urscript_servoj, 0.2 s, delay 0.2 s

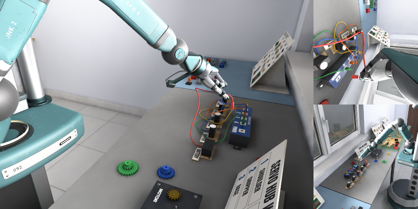R joints -51 25 107 -9 -59, 482 489 161, 72 7 -69, -8 100 1, 0, tips 13 41 126, 17 49 125, 6 45 62. Torso joints 491. Base. Camera 636 -205 452, -46 77 -44, 86 52 1
servoj([-0.8921, 0.4421, 1.8681, -0.1649, -1.0370])
rq_move(255)
set_thumb([0.013, 0.041, 0.126])
set_index([0.017, 0.049, 0.125])
set_middle([0.006, 0.045, 0.062])
set_torso([0.491])
set_base([0.000, 0.000, 0.0000])

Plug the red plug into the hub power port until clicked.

servoj([-0.9618, 0.3345, 2.0101, -0.1927, -1.0327])
set_thumb([0.017, 0.060, 0.119])
set_index([0.020, 0.035, 0.119])
set_base([0.000, 0.000, -0.0001])
